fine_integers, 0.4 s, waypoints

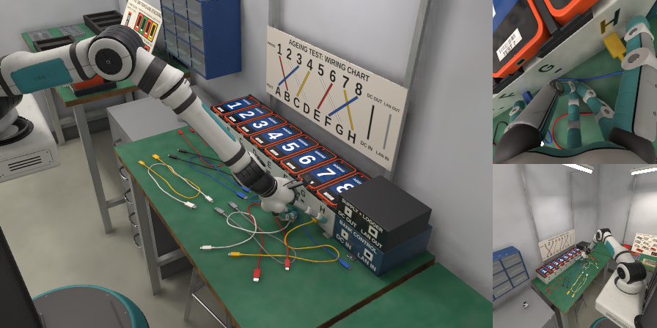R 704 -374 25, 60 3 -80, -80 -4 -60, 0, tips 0 -6 146, 101 -33 138, 6 6 148, -6 5 150, -101 -33 138. Base. Camera 89 -1151 861, 42 71 -57, 86 -52 -1
70414,-37391,2543,-18890,17984,-6034,0,0,-560,14624,10139,-3283,13831,643,569,14754,-638,491,14980,-10099,-3277,13822,0,0,0

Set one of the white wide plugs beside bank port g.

70448,-37603,2990,-18893,17984,-6041,0,0,-578,14572,10689,-3483,13431,382,457,14597,-255,421,14726,-10674,-3482,13413,14,-6,2
